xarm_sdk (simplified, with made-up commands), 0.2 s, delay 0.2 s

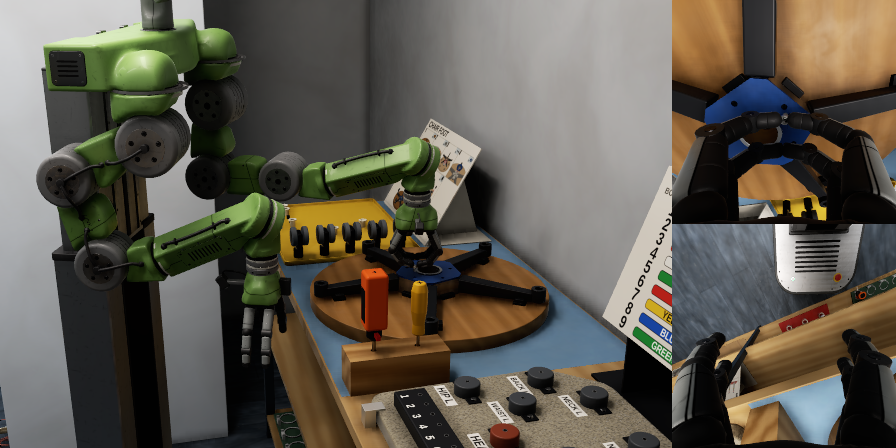R 266 -181 58, 0 0 -100, 0 100 0, 126, tips 18 -74 147, 18 74 147, -18 74 147, -18 -74 147. L 530 172 95, -2 8 -100, -99 -12 1, 4, tips 19 10 130, 18 -10 131, -18 -7 129, -18 5 130. Base. Camera 629 -1594 782, -15 94 -32, 99 15 -1
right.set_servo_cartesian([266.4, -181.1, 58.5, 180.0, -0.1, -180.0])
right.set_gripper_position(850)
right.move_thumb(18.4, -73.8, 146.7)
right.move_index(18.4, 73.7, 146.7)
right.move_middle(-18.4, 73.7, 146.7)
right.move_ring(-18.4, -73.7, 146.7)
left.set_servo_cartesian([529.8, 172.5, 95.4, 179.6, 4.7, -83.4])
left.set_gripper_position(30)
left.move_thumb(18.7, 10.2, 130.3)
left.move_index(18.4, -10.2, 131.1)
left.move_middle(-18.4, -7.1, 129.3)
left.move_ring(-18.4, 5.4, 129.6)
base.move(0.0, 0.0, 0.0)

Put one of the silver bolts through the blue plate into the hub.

right.set_servo_cartesian([266.5, -181.4, 58.4, 180.0, -0.1, -180.0])
left.set_servo_cartesian([530.8, 167.7, 93.4, 180.0, -4.6, -82.9])
left.set_gripper_position(0)
left.move_thumb(18.7, 6.3, 128.1)
left.move_index(18.4, -4.4, 128.2)
left.move_middle(-18.4, -3.9, 127.8)
left.move_ring(-18.4, 2.2, 128.1)
base.move(0.1, -0.1, 0.0)
